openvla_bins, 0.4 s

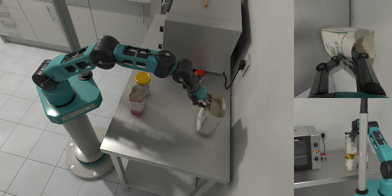R 259 34 881, 54 60 59, 80 -17 -57, 0, tips 0 -7 121, 19 5 123, 0 6 123, -19 6 124. Camera 1795, 1 -59 -81

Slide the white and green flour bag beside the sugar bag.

71 139 116 133 110 142 0 128 127 129 128 128 128 128 128 128 128 127 127
